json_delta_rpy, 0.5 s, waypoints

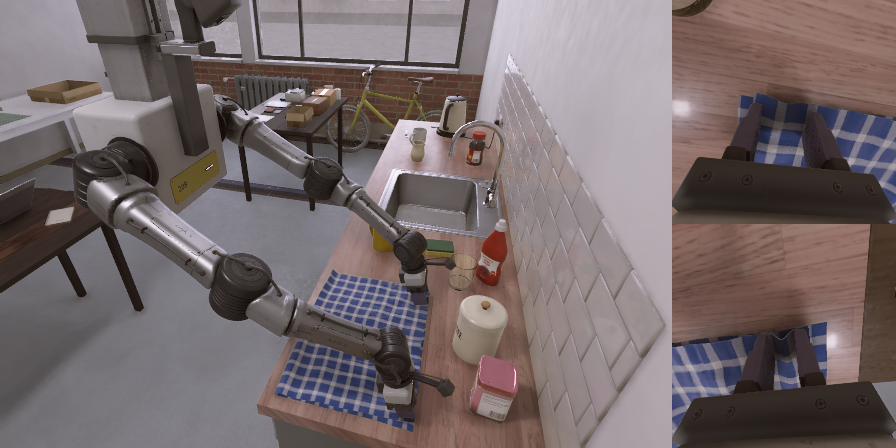R 721 -272 929, 27 0 -96, 2 -100 0, 25. L 715 95 929, 28 0 -96, 1 -100 0, 47. Camera 711 -781 1722, -24 81 -54, 96 28 -1

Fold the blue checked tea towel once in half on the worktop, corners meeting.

{"right": {"position": {"x": -1.0, "y": -10.2, "z": 6.7}, "rotation": {"roll": -0.1, "pitch": 0.3, "yaw": -0.1}, "grip": 0.50}, "left": {"position": {"x": -1.5, "y": 11.3, "z": 6.2}}}
